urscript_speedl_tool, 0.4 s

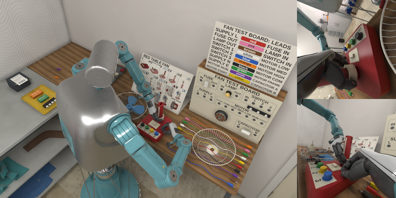R 121 1228 947, -59 66 47, 11 -51 86, 0, tips 15 41 124, 22 50 125, 4 49 124. L 97 1213 1039, 58 81 3, -4 0 100, 50, tips 16 -12 125, 21 -77 126, 4 -78 125. Base. Camera 1281, 2 71 70, 100 -2 0

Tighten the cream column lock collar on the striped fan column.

speedl(in_tool([0.000, 0.000, 0.000, 0.00, 0.00, 0.00]), a=5) # right
rq_move(255) # right
set_thumb([0.000, 0.000, 0.000]) # right
set_index([0.000, 0.000, 0.000]) # right
set_middle([0.000, 0.000, 0.000]) # right
speedl(in_tool([-0.001, 0.008, 0.001, 0.83, 0.01, 1.18]), a=5) # left
rq_move(161) # left
set_thumb([0.000, 0.000, 0.000]) # left
set_index([0.000, 0.000, 0.000]) # left
set_middle([0.000, 0.000, 0.000]) # left
set_base([0.000, 0.000, 0.000])
